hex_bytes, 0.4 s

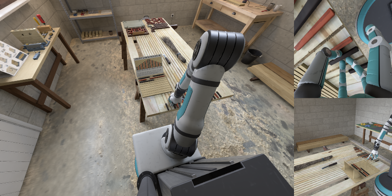R 241 773 461, 1 100 9, -97 3 -24, 17, tips 0 -18 146, 89 -28 145, 10 12 145, -10 12 145, -89 -29 145. Base. Head -15 56. Camera 1538, 0 83 56, 100 0 0

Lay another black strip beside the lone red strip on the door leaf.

8028057E0800800800E728008127FE800800800800800800800800800800800800800800800800800
